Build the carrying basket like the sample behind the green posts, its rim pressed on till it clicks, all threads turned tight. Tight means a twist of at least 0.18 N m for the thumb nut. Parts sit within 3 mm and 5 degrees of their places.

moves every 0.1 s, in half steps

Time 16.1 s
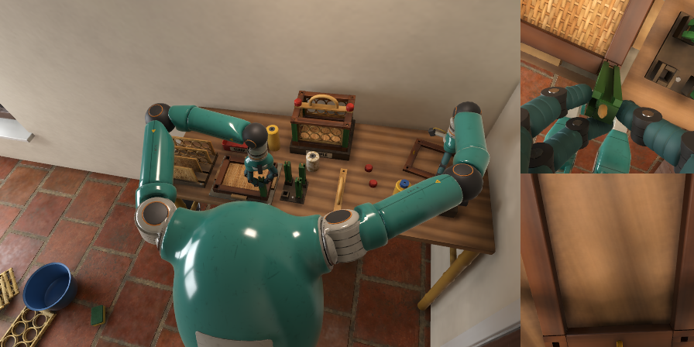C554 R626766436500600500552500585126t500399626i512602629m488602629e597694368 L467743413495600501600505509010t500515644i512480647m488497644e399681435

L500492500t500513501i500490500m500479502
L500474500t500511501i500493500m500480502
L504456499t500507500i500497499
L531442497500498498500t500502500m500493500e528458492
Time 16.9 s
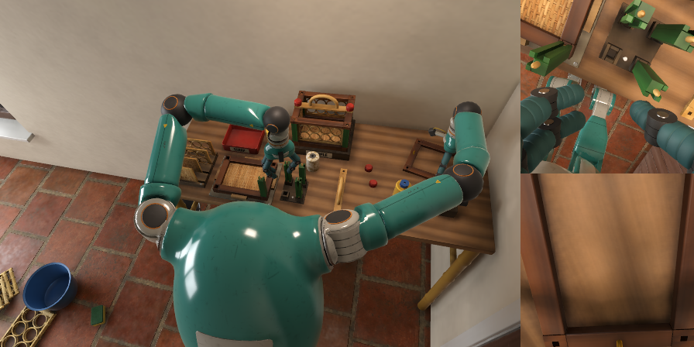C554 R626766436500600500552500585126t500399626i512602629m488602629e597694368 L487728411498600500599502510034t500526645i512475646m488476646e415672433

L591520491m500499500
L560534494
L527538498500500498500
L504526501
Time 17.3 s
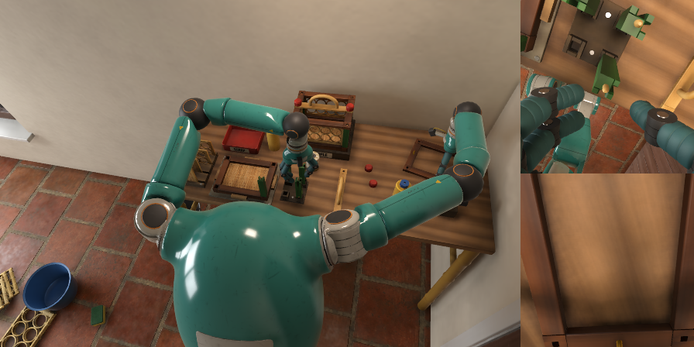C554 R626766436500600500552500585126t500399626i512602629m488602629e597694368 L498735410499600500599501511034t500526645i512475646m488475646e427676431

hold
hold
hold
L502518502500500498500t500497500i500504500m500504500
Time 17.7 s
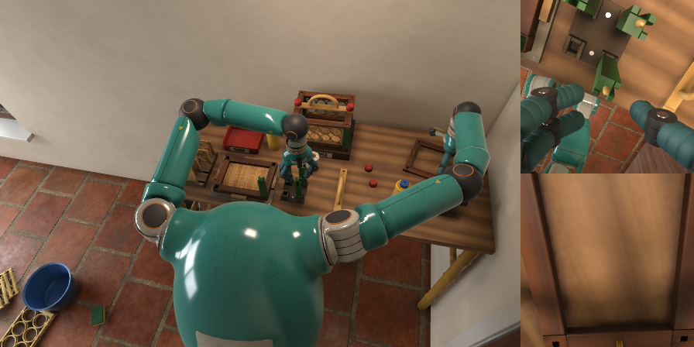C554 R626766436500600500552500585126t500399626i512602629m488602629e597694368 L498735410500600500599500511034t500526645i512475646m488475646e427677432

L502534502t500496500
L500540502t500496500i500504500m500504500
L502536500t500496500i500504500m500504500
L500522500t500496500i500504500m500504500
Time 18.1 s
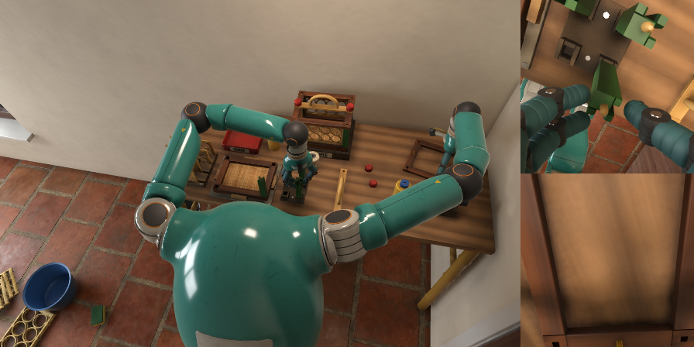C554 R626766436500600500552500585126t500399626i512602629m488602629e597694368 L498743411500600500599500511024t500521645i512480646m488480646e427681433

Lt500496500i500504500m500504500
L500500500t500496500i500504500m500504500
Lt500496500i500504500m500504500
Lt500496500i500504500m500504500
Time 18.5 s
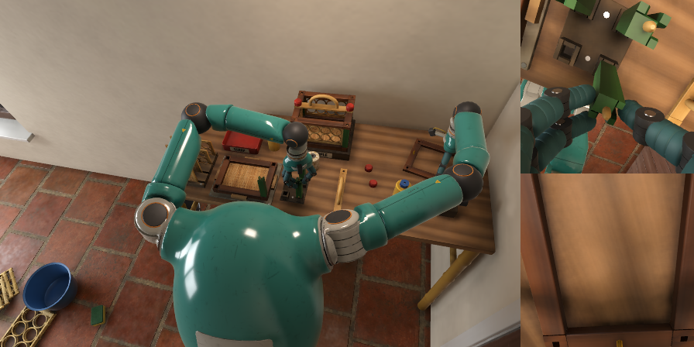C554 R626766436500600500552500585126t500399626i512602629m488602629e597694368 L498743411500600500599500511015t500517645i512483647m488485646e427682433

Lt500501500i500499500m500504500
Li500499500m500504500
Lm500505500
Lm500505500
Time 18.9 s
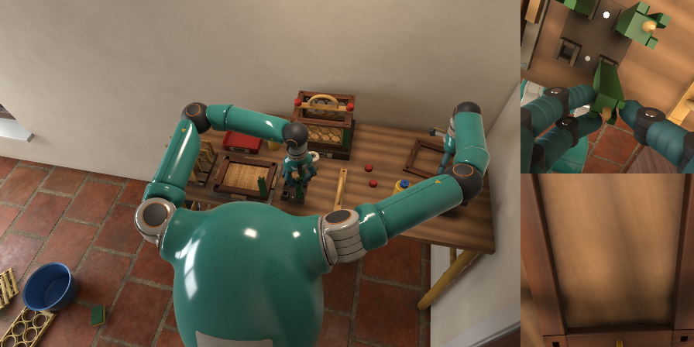C554 R626766436500600500552500585126t500399626i512602629m488602629e597694368 L498743411500600500599500511015t500518645i512483647m488490646e427682433

Lm500505500
Lm500505500
Lt500497499i500503499m500502499
Lt500489496i500510497m500507496
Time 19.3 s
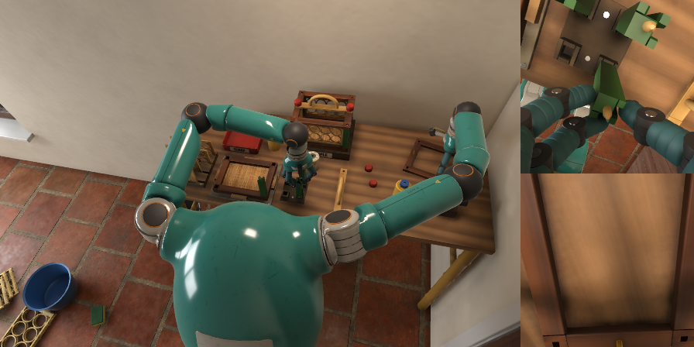C554 R626766436500600500552500585126t500399626i512602629m488602629e597694368 L498743411500600500599500511010t500516645i512484646m488495646e427682433

Lt500496500i500505500m500502500
Lt500498499i500504499m500502500
Lt500490496i500510496m500506498
L498500500500502500500t500482492i500516493m500512494
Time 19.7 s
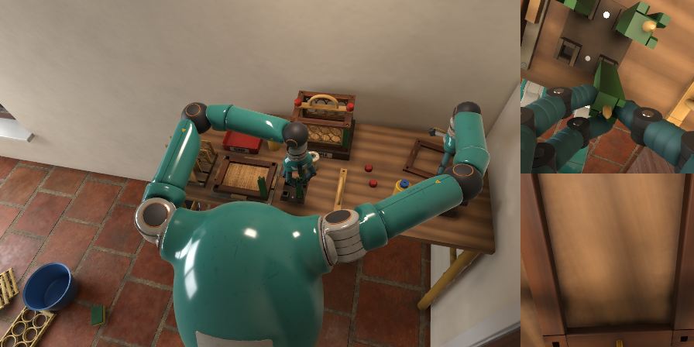C554 R626766436500600500552500585126t500399626i512602629m488602629e597694368 L498743411500600500599500511006t500514644i512485646m488499645e427682433

Lt500482491i500516493
Lt500482492i500519493
Li500519492
Lt500483492
L500498500i500520492m500508497
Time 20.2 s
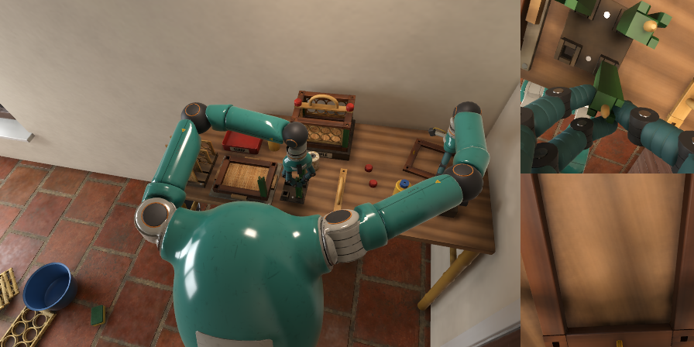C554 R626766436500600500552500585126t500399626i512602629m488602629e597694368 L498743411500600500600500510003t500513644i512484647m488501644e427682433

L502488500
L498476500
L485460504
L466450510
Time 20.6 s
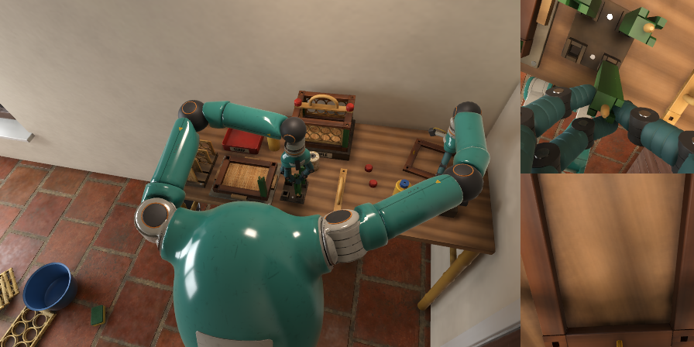C554 R626766436500600500552500585126t500399626i512602629m488602629e597694368 L496737411500600500600500510003t500513644i512484647m488501644e425679433

L439456522
L416470530500500502500
L406480539
L406486543e400494501
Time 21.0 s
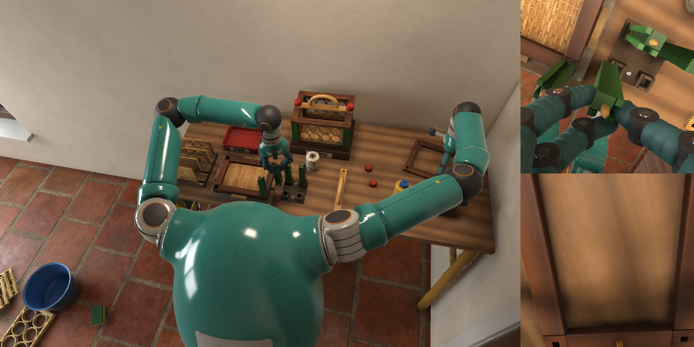C554 R626766436500600500552500585126t500399626i512602629m488602629e597694368 L478731418500600500599500510003t500513644i512484647m488502644e408676434

L409490548500500502500e401496496
L410492552e409496489
L413496556499500504500e415500486
L415498561e422506483
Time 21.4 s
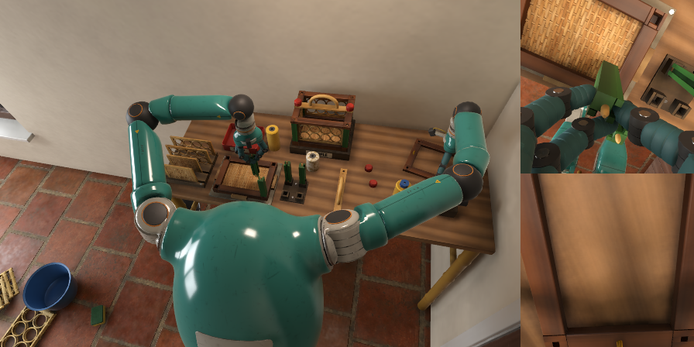C554 R626766436500600500552500585126t500399626i512602629m488602629e597694368 L459730429498600500599502510003t500513644i512484647m488502644e387675432

L420500566502500502500i500521491m500506497
L421502570
L425506573
L429508575502500502500
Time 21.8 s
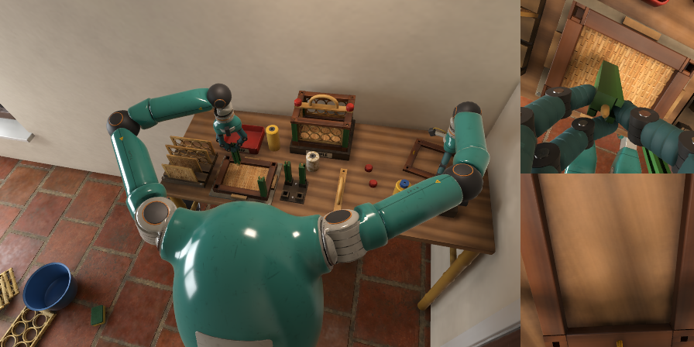C554 R626766436500600500552500585126t500399626i512602629m488602629e597694368 L442730445498600500599502510003t500513644i512484647m488501644e372678428

L434512576
L443516572502500502500
L461522552
L479522531
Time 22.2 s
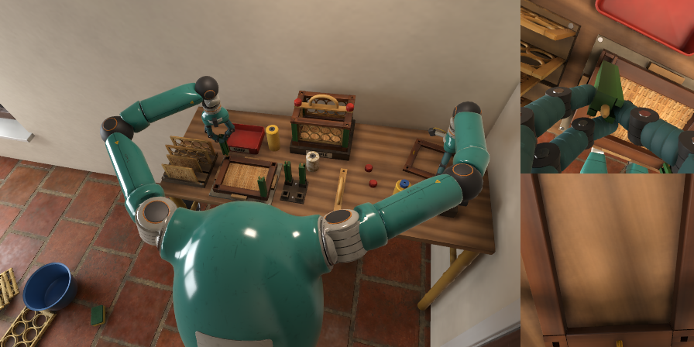C554 R626766436500600500552500585126t500399626i512602629m488602629e597694368 L432734458497600500599503510003t500513644i512484647m488501644e366681426

L492514513
hold
hold
L500500500500498502500
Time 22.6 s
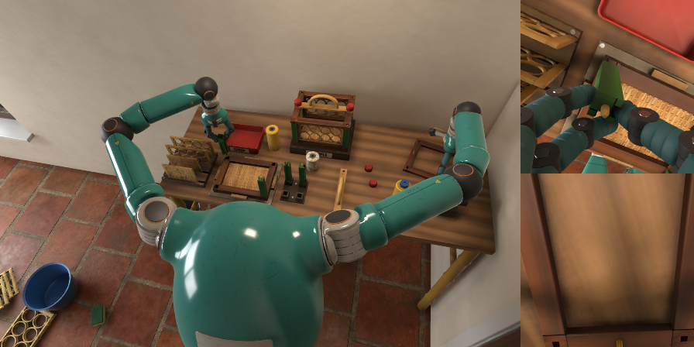C554 R626766436500600500552500585126t500399626i512602629m488602629e597694368 L431735459497600501599503510003t500513644i512484647m488501644e366681426

hold
L502502498500502500500
L503506494500504498500
L503510494
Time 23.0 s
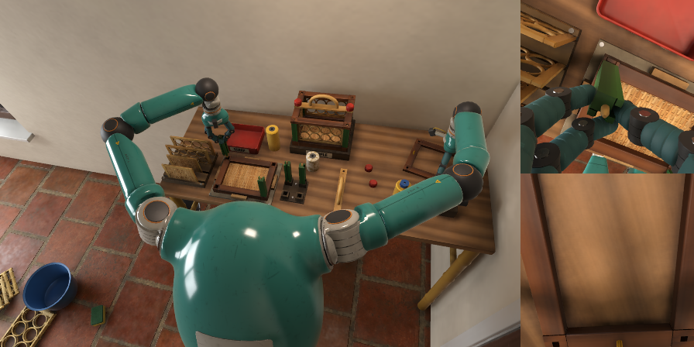C554 R626766436500600500552500585126t500399626i512602629m488602629e597694368 L431736458497600501600503509003t500513644i512484647m488501644e366682426

L501512496
L500514498
L500516500
L500520500
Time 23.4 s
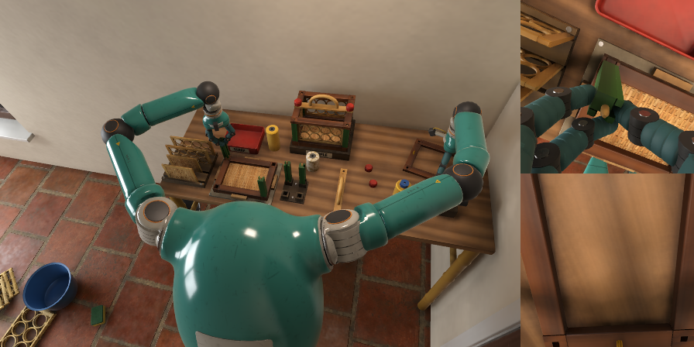C554 R626766436500600500552500585126t500399626i512602629m488602629e597694368 L432739458497600501600503509003t500513644i512484647m488501644e366683426

L500522500
L500518500
L500510500
Li500522490m500505498
hold
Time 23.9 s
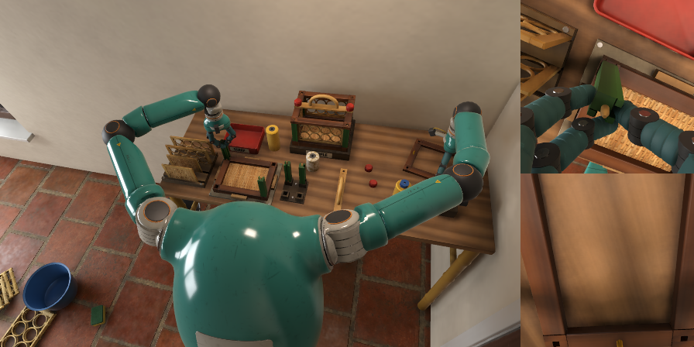C554 R626766436500600500552500585126t500399626i512602629m488602629e597694368 L432742458497600501600503509003t500513644i512484647m488501644e366685426

hold
L500500500t500491497i500511496m500503499
Lt500501500i500500501m500501500
L500498500t500501500i500499500m500499500
Lt500502500i500498500m500497500
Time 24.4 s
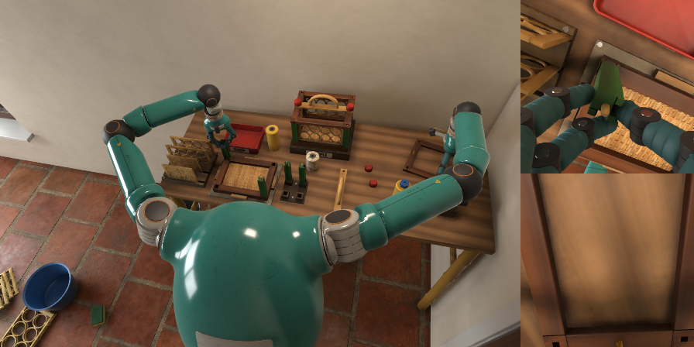C554 R626766436500600500552500585126t500399626i512602629m488602629e597694368 L432742458497600501600503509006t500515645i512483648m488501645e366685426

Lt500503500i500497499m500495500
L500494500t500508500i500493499m500485501
L500476500t500512500i500490499m500477501
L504458499500502500500t500508501i500494500m500480502e506474499
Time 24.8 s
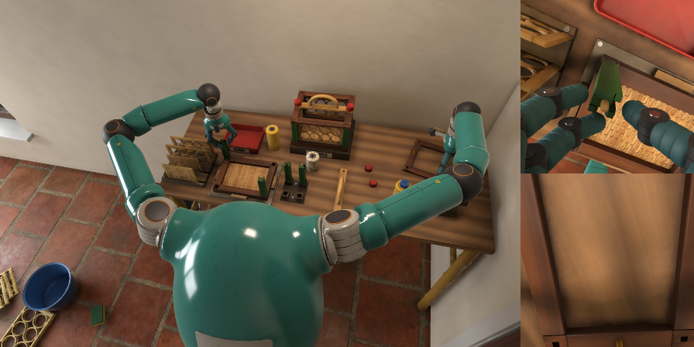C554 R626766436500600500552500585126t500399626i512602629m488602629e597694368 L432740458497600501600503509023t500522645i512476646m488488645e366684426

L529444487500520500500i500499500
L553440474500540500500
L575452462498558500500
L586466458498568500500
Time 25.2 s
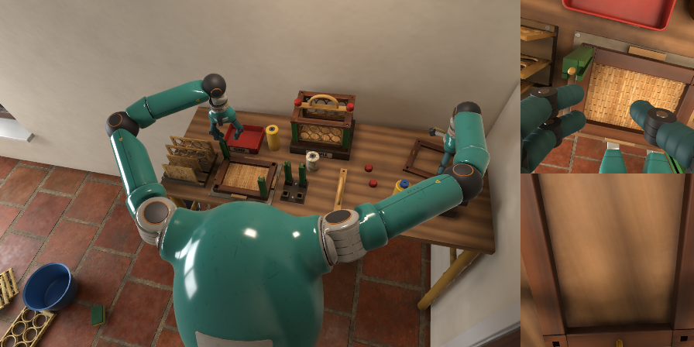C554 R626766436500600500552500585126t500399626i512602629m488602629e597694368 L442728453497600501598503483034t500526646i512475646m488476647e373678428

L593478455498574500500
L593486453498574498500
L595494451498574498500
L595500451498574498500e583500516
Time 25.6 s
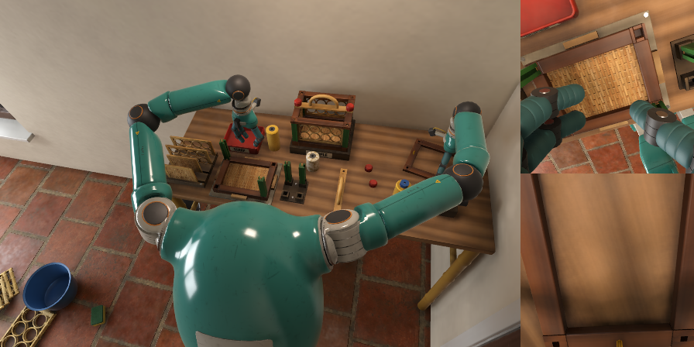C554 R626766436500600500552500585126t500399626i512602629m488602629e597694368 L462725443499600501575502433034t500526646i512475646m488476647e389678433

L595506453498574500500e583504512
L593514455498574500500e588506507
L587524456498570498500e583516504
L576532460498562498500
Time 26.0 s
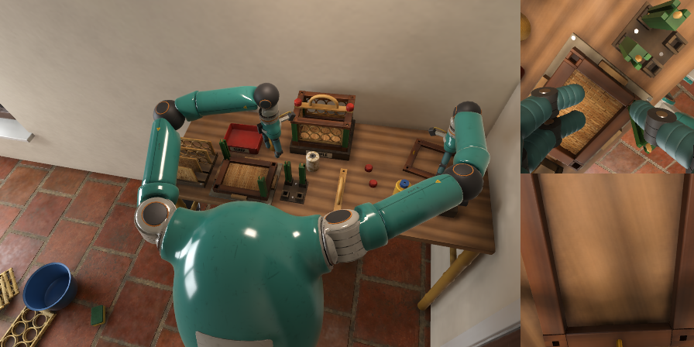C554 R626765436500600500552500585126t500399626i512602629m488602629e597694368 L481727433499600500529501404034t500526646i512475646m488476647e408679435

L547540475498540500500
L520536491500516500500
L502526498
L498510500500500498500
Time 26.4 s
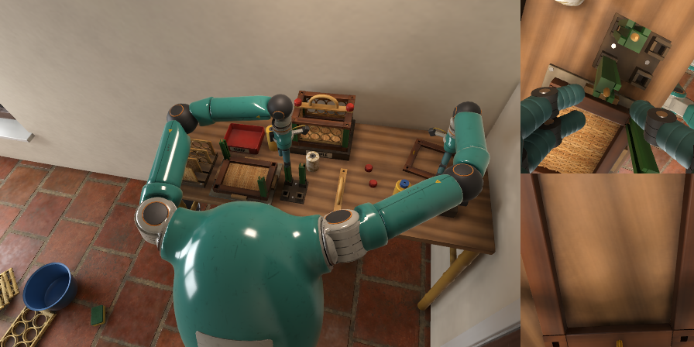C554 R626766436500600500552500585126t500399626i512602629m488602629e597694368 L488735429499600499511500401034t500526646i512475646m488476647e415684435

hold
hold
L500516498t500495500i500505500m500505500
L498532498
